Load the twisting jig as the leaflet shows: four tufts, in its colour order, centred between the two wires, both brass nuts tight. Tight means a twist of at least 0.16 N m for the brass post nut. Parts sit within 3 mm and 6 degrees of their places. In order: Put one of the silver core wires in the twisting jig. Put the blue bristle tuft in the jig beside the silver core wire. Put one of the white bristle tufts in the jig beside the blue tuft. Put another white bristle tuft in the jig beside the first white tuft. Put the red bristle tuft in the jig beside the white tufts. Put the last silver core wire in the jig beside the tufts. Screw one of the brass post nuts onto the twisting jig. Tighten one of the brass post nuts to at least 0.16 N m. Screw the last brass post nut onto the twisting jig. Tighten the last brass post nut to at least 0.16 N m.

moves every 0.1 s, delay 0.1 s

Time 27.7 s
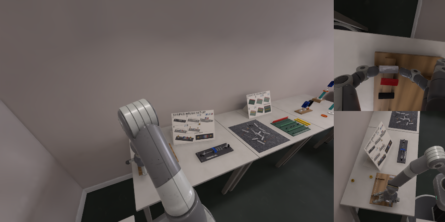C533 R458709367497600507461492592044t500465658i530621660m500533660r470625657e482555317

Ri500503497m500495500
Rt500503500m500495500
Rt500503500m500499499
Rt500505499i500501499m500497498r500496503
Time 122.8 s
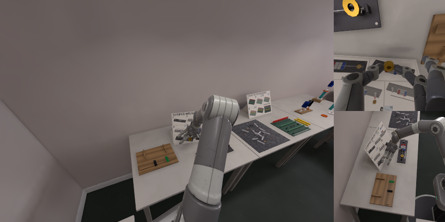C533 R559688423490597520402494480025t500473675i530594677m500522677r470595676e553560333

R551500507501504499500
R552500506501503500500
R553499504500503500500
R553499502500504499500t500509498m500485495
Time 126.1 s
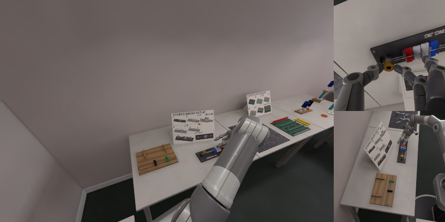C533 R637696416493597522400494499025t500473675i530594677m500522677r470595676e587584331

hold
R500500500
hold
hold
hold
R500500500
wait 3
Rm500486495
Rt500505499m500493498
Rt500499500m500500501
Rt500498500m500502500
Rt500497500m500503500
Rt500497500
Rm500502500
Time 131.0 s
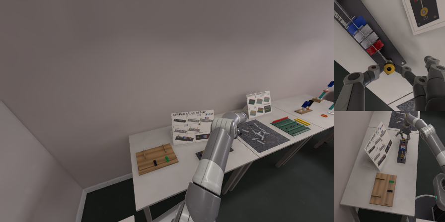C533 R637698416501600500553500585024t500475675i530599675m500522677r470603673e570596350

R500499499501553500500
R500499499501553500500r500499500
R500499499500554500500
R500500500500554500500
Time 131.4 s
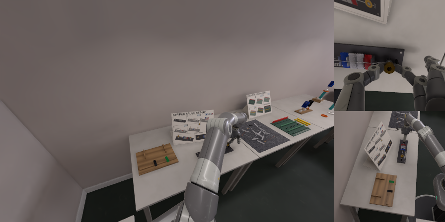C533 R637698416501600500598499518024t500475675i530599675m500522677r470600674e566598353

R499500499501553500500r500498501e489507509
R499499499501553500500
R499500499500554501500
R500500499500554501500
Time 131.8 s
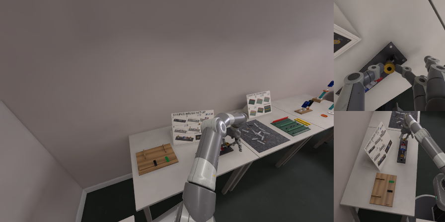C533 R637698416500600500579500439024t500475675i530599675m500522677r470598675e562602356

R499499500500553500500
R499499500500553500500
R499500500501553500500
R499500499501552500500
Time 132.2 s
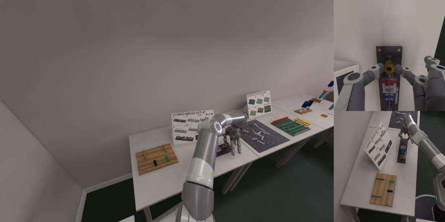C533 R637698416500600500519500402024t500475675i530599675m500522677r470598675e559605359

R499499499500551500500
R500499500500551500500
R500499500500546500500
R499499500500527500500
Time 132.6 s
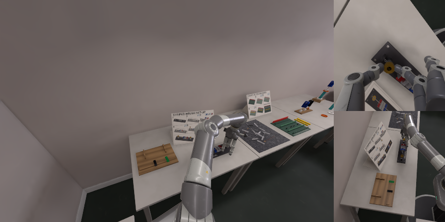C533 R637698416501600500438500422024t500475675i530599675m500522677r470598675e556610361

hold
R500499499
hold
Rt500507498m500490497r500499500
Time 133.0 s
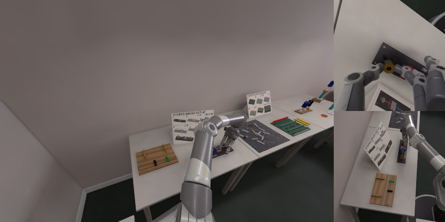C533 R637698416500600500432500426024t500475675i530599675m500522677r470597676e556610361

Rt500502499m500497499r500499500
R500499500500499500500t500499500m500501500r500501500
R500500500500497500500t500498500m500502500r500501500
R500500499500491500500t500497500m500503500e498500500
R500500499500473500500t500496500m500504500
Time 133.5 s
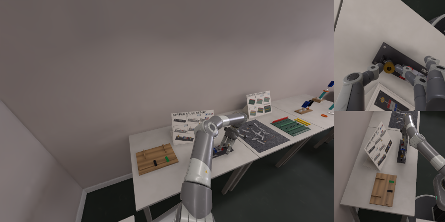C533 R637698416501600500438500422029t500472676i530599675m500524678r470598675e556610361

R499500500500456500500t500496500
R500499500500448500500
R500499500500447500500t500499500i500511493m500502500r500512493
R501499500500448500500i500515491m500502500r500515491
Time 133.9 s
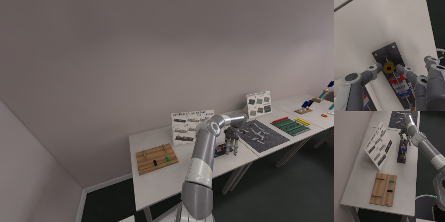C533 R637698416500600500507500400036t500468676i530602674m500528678r470601674e559606359

R500500500500448500500i500515490r500515490
R500500500500447500500i500512491r500513490
R500500500500447500500i500505496r500512491
R500499500500448500500i500507494r500509493
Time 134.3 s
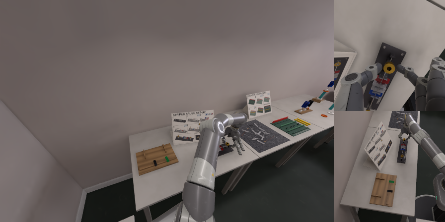C533 R637698416500600500578500437037t500469676i530616665m500529678r470619661e562601356

R500499500500448500500i500505496m500501500r500505496e505494495
R500499500500448499500i500505496
R500500500500448499500i500505496
R500500500499448500500i500505495
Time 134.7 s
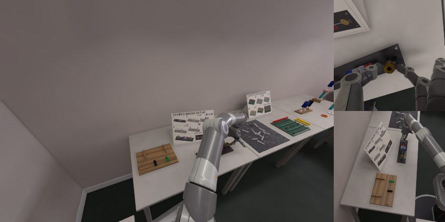C533 R637698416501600501599499513038t500469676i530621661m500530678r470624657e565598354

R500500500499448500500
R499500500500448500500i500504496
R499499500500448500500
R500499500500447500500i500505496
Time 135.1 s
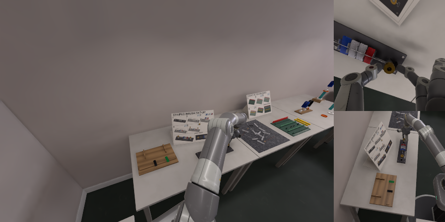C533 R637698416501600501566499575038t500469676i530620661m500530678r470624657e568596352

R500500500499447500500i500505496
R500500500499448500500
R499500500500448500500i500501499
R500500499500448500500i500501499
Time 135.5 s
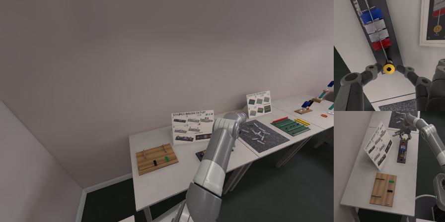C533 R637698416500600500481500598038t500469676i530624658m500530678r470624657e574594347

R500499500500448499500
R500499500500448499500
R499500500499448500500
R500500499499448500500
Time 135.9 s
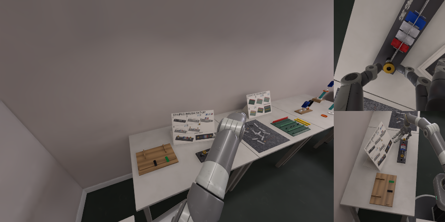C533 R636698416501600500415500553038t500469676i530623658m500530678r470624657e578593344

R500500499500453500500
R500500500500472500500
R500500500
hold
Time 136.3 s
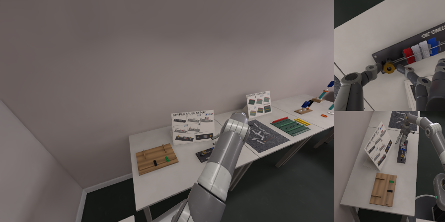C533 R637698416501600500401501511038t500469676i530623658m500530678r470624657e580593343

hold
R499500500t500505500m500496500
hold
Rm500496500
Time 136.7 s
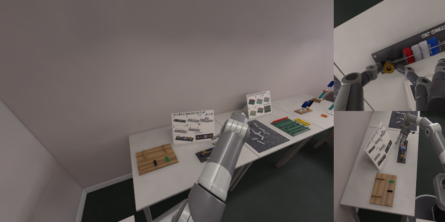C533 R636698416501600500401501511034t500471676i530623658m500528678r470624657e580593343

R499499500500501500500t500504500m500496500
Rt500499500m500496500
R499500500500502500500t500501500m500500501
R500500500500503500500t500504499i500500499m500497499r500499501
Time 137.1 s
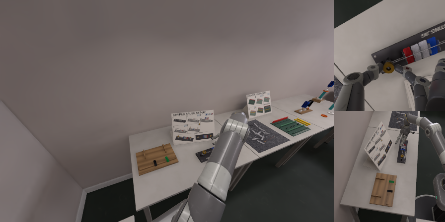C533 R636698416501600500401501513029t500472676i530623658m500524678r470624657e580593343

R500500500500507500500t500509498i500497502m500491497r500496504
R500500500500524500500t500512496i500494505m500484494r500492507
R499500500501543500500i500493505r500491507
R499500500501551500500t500512496i500495504m500485495r500492506
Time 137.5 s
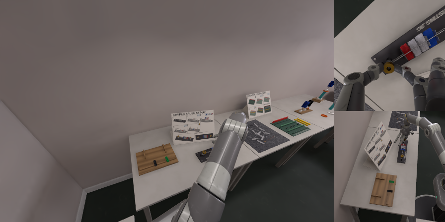C533 R636698416501600500408501539024t500474676i530615665m500521677r470619662e579594343

R499499500500553501500i500496502r500492506
R499499500500553501500i500499501r500492505
R499500500500553500500i500499501r500492505
R499499500500553500500i500495503
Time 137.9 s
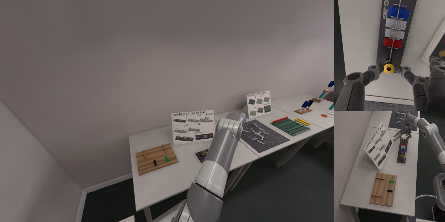C533 R637698416501600500475500597023t500475675i530610669m500522677r470607671e574594347

R499499500501553500500i500498501r500494503e488503510
R499500500501553500500
R499499500500553500500r500495503
R499500500500552501500m500484494r500495503
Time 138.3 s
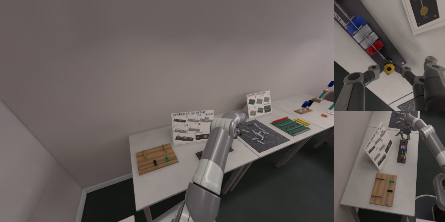C533 R637698416501600500554500584023t500475675i530602674m500522677r470601674e570596351

R499500500501553500500
R499499500501553500500r500498501
R499500500500552500500
R499500500500552501500
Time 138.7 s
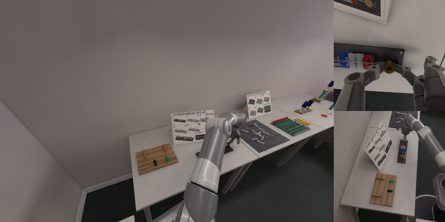C533 R637698416501600500596499529023t500475675i530602674m500522677r470598676e567597353

R499499500501553500500
R499500500501553500500
R499500500500552500500
R499499500500552501500
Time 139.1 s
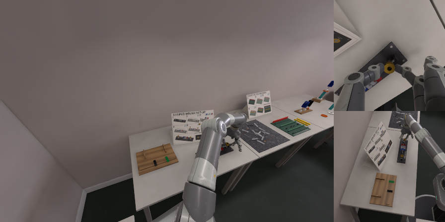C533 R637698416501600501587500450023t500476675i530602674m500522677r470598676e563600356

R499500500500552501500
R499500500500553500500
R499499500500553500500
R499500500501552500500
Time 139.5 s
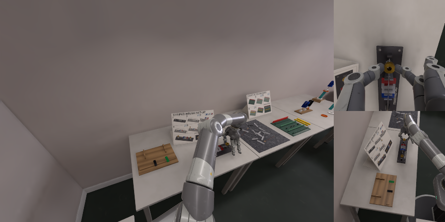C533 R637698416500600500513500401023t500475675i530602674m500522677r470598676e559606359

R499500500501552500500e490512507
R499499500500553500500
R499500500500549500500
R499499500500530500500
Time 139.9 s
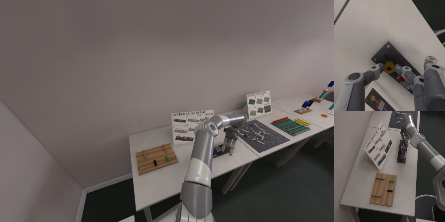C533 R636698416500600500439500421023t500475675i530602674m500522677r470598676e556611361

hold
hold
hold
Rt500506498i500503498m500492497
R499499500500498500500t500501500i500501500m500499500
